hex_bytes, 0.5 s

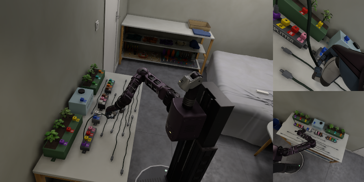R -73 998 1076, -1 100 -6, -98 0 18, 0, tips 15 28 90, 16 42 91, 6 38 53, -8 36 47, -18 35 43. Base. Camera 1075, 7 57 82, 99 -12 0

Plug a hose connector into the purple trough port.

80480E808800800800FFF80080080080080080080080080080080080080080080094A655A73
